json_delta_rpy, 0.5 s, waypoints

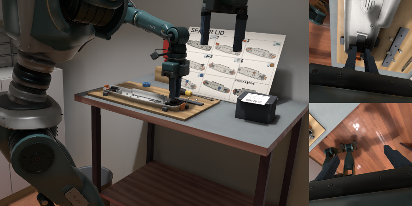R 347 -332 289, 0 0 -100, 0 -100 0, 110. L 438 -21 64, 1 0 -100, 93 38 0, 19. Base. Camera -222 -956 384, 50 81 -30, 86 -51 4

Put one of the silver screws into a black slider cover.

{"right": {"position": {"x": 0.1, "y": 0.0, "z": -0.1}}, "left": {"position": {"x": 64.8, "y": 11.6, "z": 19.9}, "rotation": {"roll": 0.4, "pitch": 0.2, "yaw": -30.5}}, "base": {"forward": -0.1, "left": 0.0, "turn_left": 0.0}}
